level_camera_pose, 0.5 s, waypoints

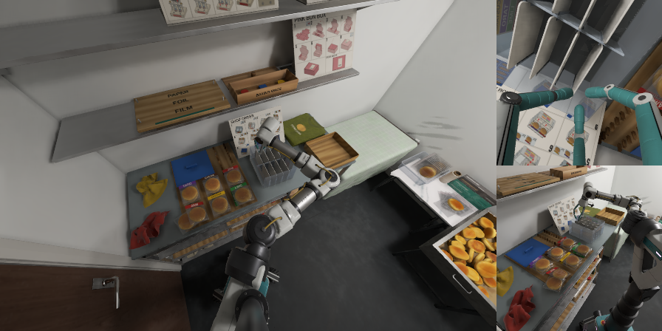R 76 872 703, -11 96 26, -95 -2 -32, 20, tips 0 -16 199, 14 8 199, -14 8 199. Base. Head -68 56. Camera 1054, 0 84 55, 100 0 0
R519718426489596526405498468020t500500500i500500500m500500500 B500500500 E500500

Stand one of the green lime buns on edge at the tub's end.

R520718432488596526407498464020i500501500m499501500 B524527477 E501500
